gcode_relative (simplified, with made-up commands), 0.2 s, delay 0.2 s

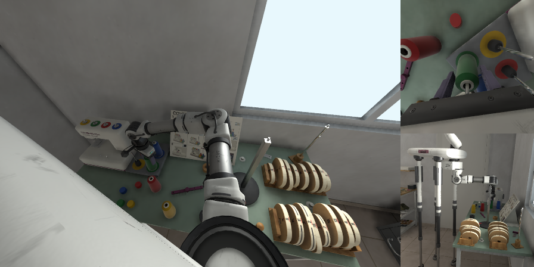R 468 486 847, -1 0 -100, 7 100 0, 59. Base. Head 29 46. Camera 241 39 1479, 61 33 -72, 48 -88 0

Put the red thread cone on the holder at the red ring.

G91 G1 X-0.3 Y0.2 Z19.4 A0.0 B0.0 C0.0 S60.3
